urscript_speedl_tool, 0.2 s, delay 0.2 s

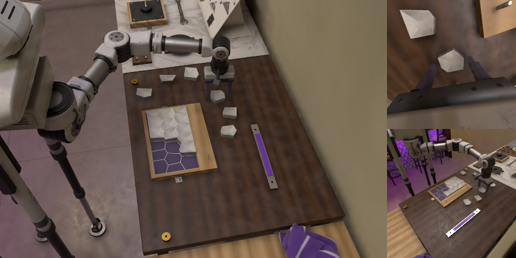R 100 1116 1073, 0 100 0, -100 0 -7, 73. Base. Camera 1154, 0 78 62, 100 0 0

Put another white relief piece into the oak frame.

speedl(in_tool([0.002, -0.004, 0.010, 0.00, 0.00, 0.00]), a=5)
rq_move(85)
set_base([0.000, 0.000, 0.00])
